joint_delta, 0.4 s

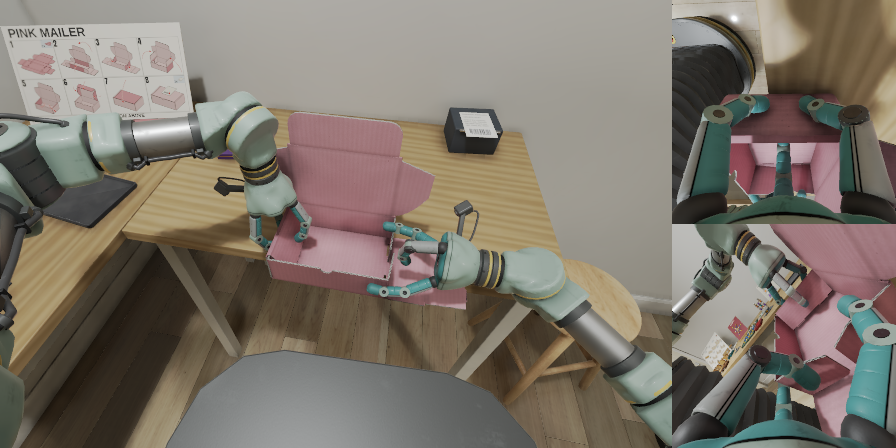R joints 28 39 -43 105 -68 47 -97, 452 -22 892, 13 99 -3, 17 -5 -98, 97, tips 0 28 100, 65 32 147, -60 34 150. L joints 84 40 -92 100 -120 95 57, 500 170 841, -1 -13 -99, 90 43 -6, 40, tips 0 28 147, 24 -14 147, -24 -15 147. Torso joints 306. Base. Head 8 48. Camera 101 11 1339, 66 9 -75, 14 -99 0

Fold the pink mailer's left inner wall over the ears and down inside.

R498499498492504503509502t500500500i499515498m503499501 L505464459481455520516496t500499500i500500499m503503500 B500500500
